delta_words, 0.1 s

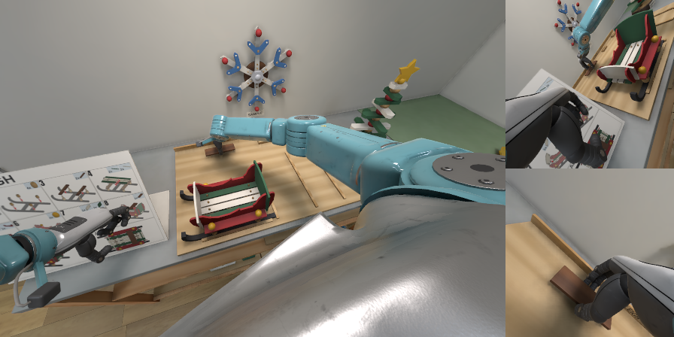R -152 555 550, 0 100 0, -30 0 95, 35, tips 15 21 124, 24 71 126, 6 71 125. L -328 429 122, 1 100 0, -18 0 -98, 27, tips 16 -18 107, 16 -76 108, 6 -43 74. Base. Head -35 52. Camera 595, 0 79 62, 100 0 0

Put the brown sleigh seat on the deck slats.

R right 10 up 30 near 20 ccw 7 close 15t502517496i499490498m500492498 L right 1t500500501i499500500m500500500 B500500500
